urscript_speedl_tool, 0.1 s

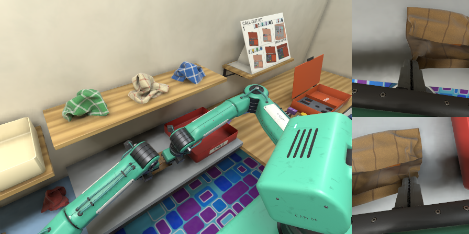R -25 698 580, -21 92 32, 83 0 55, 3. L -142 667 473, -19 93 30, 84 0 55, 2. Base. Camera 1605, 0 61 79, 100 1 0

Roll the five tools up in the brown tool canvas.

speedl(in_tool([0.019, 0.002, -0.013, 0.00, 0.00, 0.00]), a=5) # right
rq_move(253) # right
speedl(in_tool([0.046, 0.002, -0.016, -0.02, 0.06, -0.01]), a=5) # left
rq_move(254) # left
set_base([0.000, 0.000, 0.00])
